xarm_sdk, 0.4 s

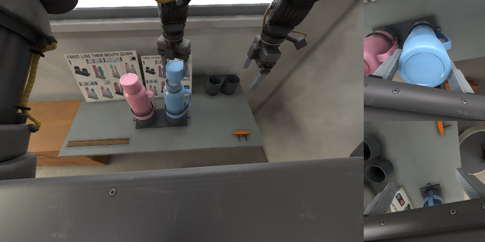R 500 -303 361, 0 0 -100, -100 7 0, 110. L 560 -5 351, 0 0 -100, -41 -91 0, 77. Base. Camera 117 -5 694, 49 -3 -87, -6 -100 0
right.set_servo_cartesian([500.4, -303.2, 361.5, -179.9, -0.1, -94.2])
right.set_gripper_position(850)
left.set_servo_cartesian([560.4, -4.5, 350.7, -179.9, 0.0, -24.4])
left.set_gripper_position(598)
base.move(0.0, 0.0, 0.0)

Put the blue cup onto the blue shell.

right.set_servo_cartesian([500.1, -302.6, 361.8, -179.9, -0.2, -94.2])
left.set_servo_cartesian([538.3, 7.2, 323.0, -180.0, 0.1, -24.5])
left.set_gripper_position(551)
